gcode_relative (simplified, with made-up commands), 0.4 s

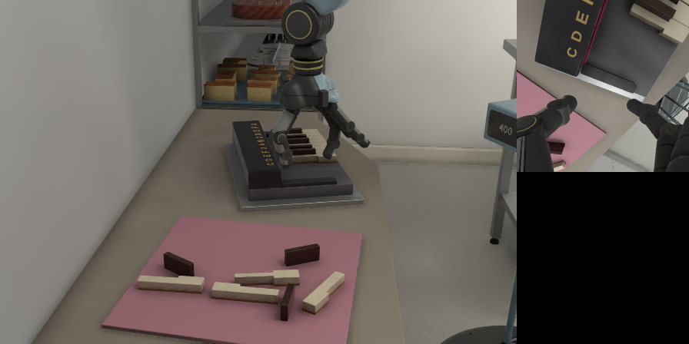R 527 -240 123, -3 -1 -100, -100 -8 3, 77, tips 0 -52 176, 30 125 157, 0 48 178, -30 122 159. Base. Camera 1117 880 610, -36 -85 -39, -92 39 0

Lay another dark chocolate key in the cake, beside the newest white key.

G91 G1 X61.4 Y100.6 Z-0.4 A0.0 B0.1 C13.5 S66.4
M100 (thumb) 0.0 5.9 0.0
M100 (index) 0.0 -3.3 2.8
M100 (middle) 0.0 -5.6 -0.3
M100 (ring) 0.0 -2.6 1.8
